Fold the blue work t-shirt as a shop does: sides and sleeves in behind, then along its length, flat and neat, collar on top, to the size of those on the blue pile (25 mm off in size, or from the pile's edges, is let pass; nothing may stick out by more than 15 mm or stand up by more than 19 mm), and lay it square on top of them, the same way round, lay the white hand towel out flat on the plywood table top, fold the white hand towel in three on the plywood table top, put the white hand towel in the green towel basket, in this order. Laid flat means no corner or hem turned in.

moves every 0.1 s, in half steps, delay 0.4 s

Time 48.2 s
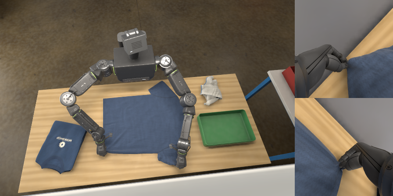C564 R430825297500600500509500400000t511532605i519542605m505543606r489538602l477540592e381744368 L560821272499599486508514599000t511464604i519456606m503463604r489462602l476460592e576763373

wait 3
L498498504
hold
hold
L500498504
hold
hold
R501494507498500499500 L500480521
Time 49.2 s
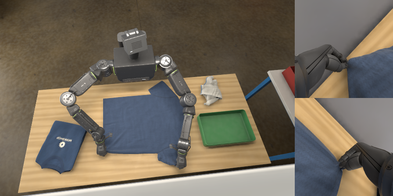C564 R430825297500600500509500400000t511532605i519542605m505543606r489538602l477540592e381744368 L560821272499599486508514599000t511464604i519456606m503463604r489462602l476460592e576763373

R500488513494500499500 L498462538
R498484517492500498500 L497446553e562474537
R499482520489500499500 L497442557497500501500e561472539
R498482517489500499500 L499442558
R499482515491500500500 L497444557497500501500
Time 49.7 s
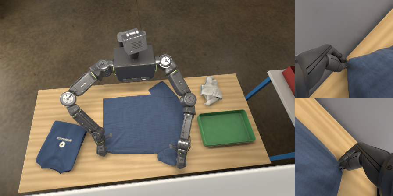C564 R430824297500600499509499400000t511532605i519542605m505543606r489538602l477540592e380744368 L560818274499599486508514599000t511464604i519456606m503463604r489462602l476460592e580762375

R499482515491500500500 L497444557
R500482518491500500500 L497442557
R499484520489500499500 L500442556499500502500
R499484520489500499500 L499442558497500501500
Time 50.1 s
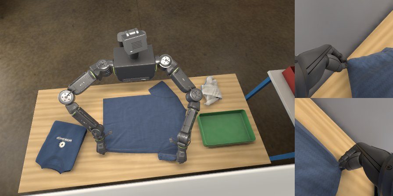C564 R429821300501600493509493401000t511533605i519542605m505543606r489538602l477540592e377744372 L559809284499599484508516598000t511464604i519456606m503463604r489462602l476460592e590758382

R497486519492500498500 L497446562
R499488520492500498500 L495452565
R498490521492500498500 L496458568500498500500
R499492524491500500500 L495460570499498502500
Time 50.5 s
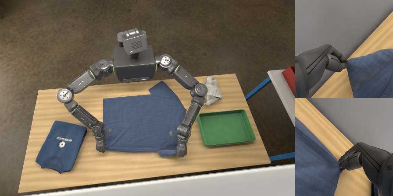C564 R429819302501599488509488401000t511533605i519542605m505543606r489538602l477540592e374744375 L559801292499599483508517598000t511464604i519456606m503463604r489462602l476460592e598754390

R499492524491500500500 L494460571497498501500
R499492524491500500500 L494460571497498501500
R497490523492500498500 L494460571e523478542
R497492523492500498500 L494460571500498500500e521476541
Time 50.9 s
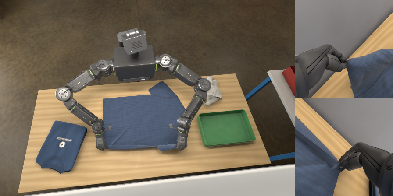C564 R429817305502599483509483402000t511533605i519542605m505543606r489538602l477540592e372745378 L558793302499598482507518598000t511464604i519456606m503463604r489462602l476460592e603752397

R497492523492500498500 L494460571500498500500e520476543
R498492521491500500500 L494462567499498502500
R498494517 L495474547
L498486526
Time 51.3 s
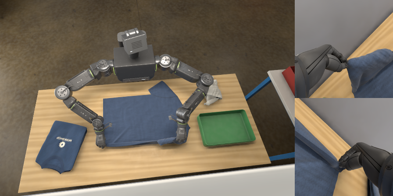C564 R429816309502598478509478403000t511533605i519542605m505543606r489538602l477540592e369746382 L557786314499598480506520598000t511464604i519456606m503463604r489462602l476460592e608748405

L500496509500500500500
hold
L499498502
hold
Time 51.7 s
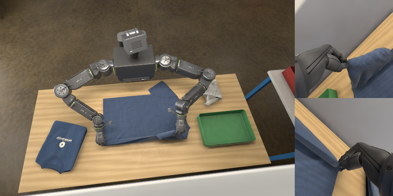C564 R428815312502597474509474404000t511533605i519542605m505543606r489538602l477540592e368746384 L557781323499598479505521598000t511464604i519456606m503463604r489462602l476460592e610746411

hold
hold
R500498500 L500500500
R502498496 L501500498 B498500500
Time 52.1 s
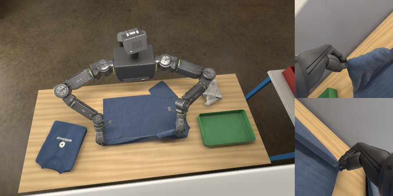C564 R428815312502597474509474404000t511533605i519542605m505543606r489538602l477540592e368746384 L557781324499598479505521598000t511464604i519456606m503463604r489462602l476460592e610746411

R501498494 L502498496 B497500500
R501498494 L501498494 B495500500
R502498492 L502496492 B495500500
R502500488 L502498488 B494500500
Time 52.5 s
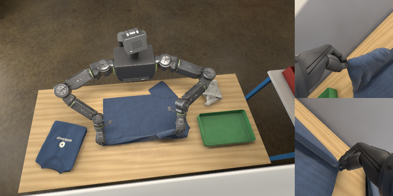C564 R428815312502597474509474404000t511533605i519542605m505543606r489538602l477540592e368746384 L556781324499598479505521598000t511464604i519456606m503463604r489462602l476460592e610746411

R502500483 L503498486 B493500500
R503500481 L503500481 B491500499
R503498481 L503498481 B491500499
R502496479 L501498480 B490500500
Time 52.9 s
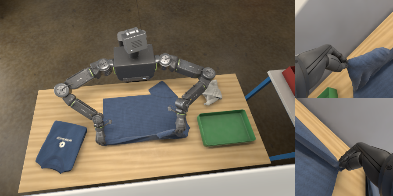C564 R428815312503597474509474404000t511533605i519542605m505543606r489538602l477540592e368746385 L557781324499598479505521598000t511464604i519456606m503463604r489462602l476460592e610746412

R504498475 L503498477 B489500500
R505498473e518494475 L504498475 B488500500
R503498472 L505498473 B487500499
R504498471 L504498471 B487500499
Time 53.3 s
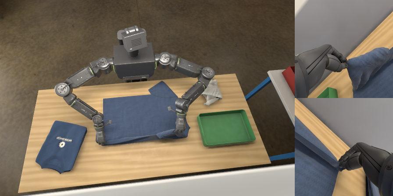C564 R428815312502597474509474404000t511533605i519542605m505543606r489538602l477540592e369746387 L556781324499598479505521598000t511464604i519456606m503463604r489462602l476460592e608747414

R503498468 L505498469 B486500500
R504498466 L503498468498498499500 B485500500
R505498464 L506498467 B485500500
R505498464 L504498466 B485500499
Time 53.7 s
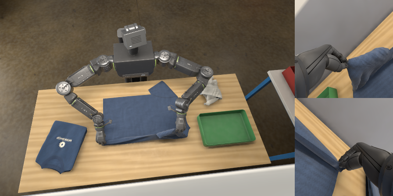C564 R428815313502597474509474404000t511533605i519542605m505543606r489538602l477540592e371746389 L556781325499598479505521598000t511464604i519456606m503463604r489462602l476460592e606747416

R506498463 L505498464 B484500499
R504498462 L504500462500500500500 B483500499
R506498463 L505498464e484496471 B483500500
R507498461500498500500 L505498464 B483500500
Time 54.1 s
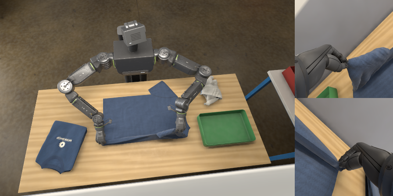C564 R428815313502597474509474404000t511533605i519542605m505543606r489538602l477540592e373746392 L557781325499598479504521598000t511464604i519456606m503463604r489462602l476460592e604748418

R506498458 L506498463 B483500499
R506498458 L505498460 B482500499
R504498459 L505498460 B482500500
R505496460e529496475 L506498463 B483500500
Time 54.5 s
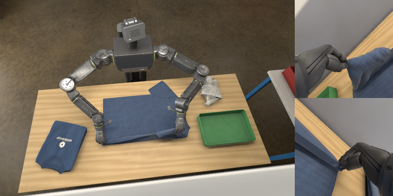C564 R428815314502597475509474404000t511533605i519542605m505543606r489538602l477540592e376746395 L557781326499598479504521598000t511464604i519456606m503463604r489462602l476460592e600748421

R505496460e533496472 L506498463 B483500499
R506498458e536496471 L505498460 B483500499
R507498461 L505498460 B483500500
R506498463 L506498463 B483500500
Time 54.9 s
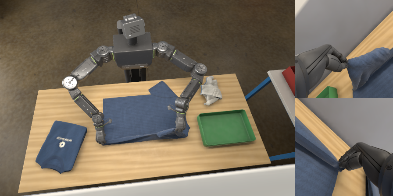C564 R428815314503597475509475404000t511533605i519542605m505543606r489538602l477540592e380746399 L557781326499598479505521598000t511464604i519456606m503463604r489462602l476460592e596748423

R506498463 L505498464 B484500499
R505498464 L506498467 B484500499
R505498464 L504498466500498500500 B485500500
R504498466 L506498467 B485500500
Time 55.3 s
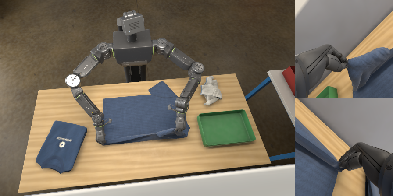C564 R428815314503597475509475404000t511533605i519542605m505543606r489538602l477540592e384745402 L557781326499598480505521598000t511464604i519456606m503463604r489462602l476460592e592748426

R506498467 L505498469 B486500499
R505498469 L504498471 B486500499
R504498471 L504498471 B487500500
R503498472 L503498472498500499500 B488500500
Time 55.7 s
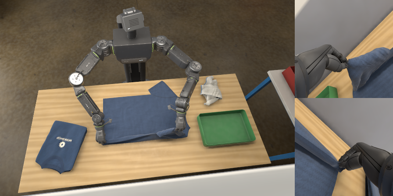C564 R428815314502597475509475404000t511533605i519542605m505543606r489538602l477540592e388745405 L557781326499598480504520598000t511464604i519456606m503463604r489462602l476460592e587748428

R502498474 L504498475 B489500500
R504498475 L503498477 B490500499
R505498478e538498484 L504498480 B491500499
R503498481497498501500 L502498483 B491500500
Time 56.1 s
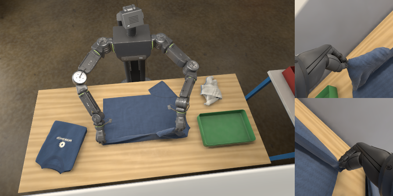C564 R428815314503597475509475404000t511533605i519542605m505543606r489538602l477540592e393746408 L557781327499598480504520598000t511464604i519456606m503463604r489462602l476460592e583748430

R502496483 L501498485 B492500500
R502496488 L502496488 B493500500
R501496489 L501496489 B495500500
R502498492 L503498490 B496500500
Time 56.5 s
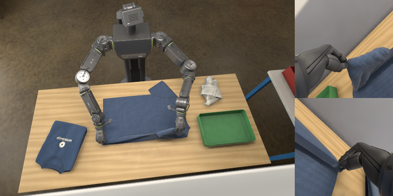C564 R428815314503597475509475404000t511533605i519542605m505543606r489538602l477540592e398746410 L557781326499598480505521598000t511464604i519456606m503463604r489462602l476460592e579748431

R501498494 L499500493 B497500500
R502500496 L500500496 B497500500
L500498500
R501498503
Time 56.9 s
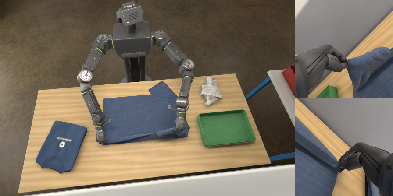C564 R428815314502597474510474404000t511533605i519542605m505543606r489538602l477540592e401746411 L557781326499598479504521598000t511464604i519456606m503463604r489462602l476460592e576747431

hold
hold
hold
hold
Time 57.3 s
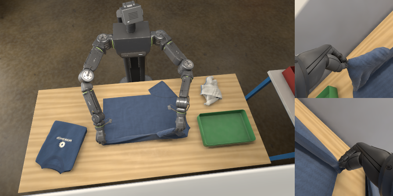C564 R428815314502596474510474404000t511533605i519542605m505543606r489538602l477540592e402747412 L557781326499598479504521598000t511464604i519456606m503463604r489462602l476460592e575747431

hold
R500500509 L498512517500498500500
R499504511498500499500 L495524531498496499500
R499506515496500500500 L495536543497494501500
R499506515496500500500 L494536546497494501500
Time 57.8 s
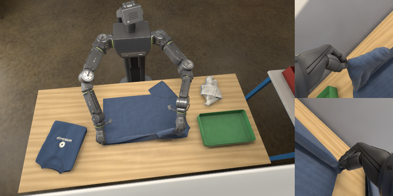C564 R428815313502597474510474404000t511533605i519542605m505543606r489538602l477540592e402747412 L557781326499598479504521598000t511464604i519456606m503463604r489462602l476460592e576747431

R498506517496500500500 L495538547497494501500
R499508515 L494538546
R497508514496500498500 L494540546498494499500
R500508513496500498500 L494540546
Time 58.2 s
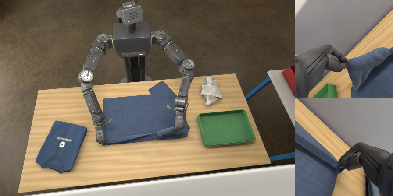C564 R428816315502596472510472404000t511533605i519542605m505543606r489538602l477540592e400748413 L556786331500598478502522598000t511464604i519456606m503463604r489462602l476460592e581750436

R500506513 L494540546497494501500
R497506514496500500500 L496540546497494501500
R497506514496500500500 L494540546497494501500
R497506514496500500500 L494538545497494501500
